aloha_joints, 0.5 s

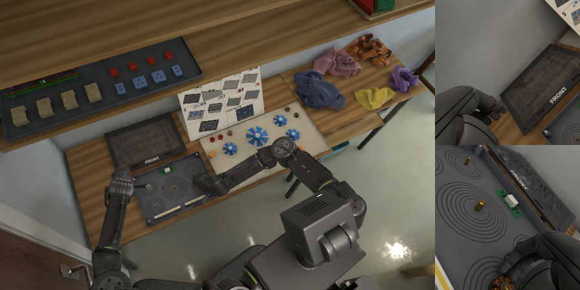R joints 70 12 -114 82 28 -54 94, 524 23 19, 0 1 -100, 98 18 0, 35, tips 12 14 104, 20 63 106, 5 62 105, -8 35 51, -18 34 46. L joints 114 56 -123 95 85 -42 28, 599 279 283, 0 0 -100, -97 26 0, 81, tips 13 10 103, 18 -89 104, 3 -90 105, -11 -90 102, -24 -88 86. Torso joints 761. Base. Camera 102 289 1362, 36 -30 -88, -57 -82 4
[1.983, 0.975, -2.140, 1.658, 1.484, -0.731, 0.492, 1.00, 0.013, 0.010, 0.103, 0.018, -0.089, 0.104, 0.003, -0.090, 0.105, -0.011, -0.090, 0.102, -0.024, -0.088, 0.086, 1.228, 0.213, -1.992, 1.439, 0.493, -0.946, 1.634, 0.44, 0.012, 0.014, 0.104, 0.020, 0.063, 0.106, 0.005, 0.062, 0.105, -0.008, 0.035, 0.051, -0.018, 0.034, 0.046, 0.761, 0.000, 0.000, 0.000]

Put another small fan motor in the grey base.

[1.984, 0.975, -2.140, 1.659, 1.483, -0.732, 0.494, 1.00, 0.013, 0.010, 0.103, 0.018, -0.089, 0.104, 0.003, -0.090, 0.105, -0.011, -0.090, 0.102, -0.024, -0.088, 0.086, 1.331, 0.293, -1.970, 1.610, 0.565, -1.030, 1.640, 0.43, 0.013, 0.015, 0.104, 0.020, 0.062, 0.106, 0.005, 0.063, 0.105, -0.008, 0.033, 0.055, -0.017, 0.033, 0.050, 0.761, 0.000, 0.000, 0.000]
